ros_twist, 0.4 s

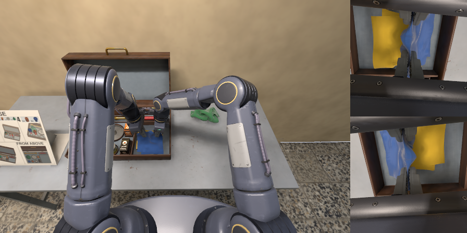R 485 93 101, -10 20 -97, 100 0 -10, 4. L 484 160 101, -9 -21 -97, -100 0 10, 4. Base. Head 0 52. Camera 49 1 801, 62 0 -79, 0 -100 0

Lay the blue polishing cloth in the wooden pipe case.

right_twist: {linear: {x: 0.107, y: 0.000, z: -0.076}, angular: {x: -0.01, y: 0.20, z: 0.00}}
right_gripper: {position: 0.000}
left_twist: {linear: {x: 0.105, y: -0.001, z: -0.076}, angular: {x: 0.00, y: 0.20, z: 0.02}}
left_gripper: {position: 0.000}
cmd_vel: {linear: {x: 0.000, y: 0.000}, angular: {z: 0.000}}
head: {pan: 0.00, tilt: 0.00}
